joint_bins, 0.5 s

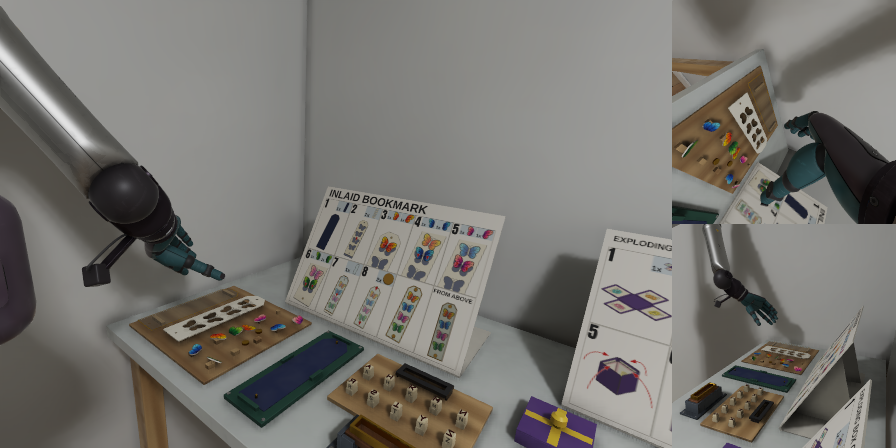R joints -50 70 -39 118 -13 -51 -22, 537 89 155, 61 -42 -67, 42 89 -18, 96, tips 15 -12 123, 21 106 124, 4 106 125, -13 107 122, -28 104 102. Torso joints 872. Base. Camera -6 -306 423, 93 25 -26, 27 -96 4

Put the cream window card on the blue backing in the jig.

111 137 119 128 139 98 156 255 128 128 128 128 128 128 128 128 128 128 128 128 128 128 128 129 128 128 128
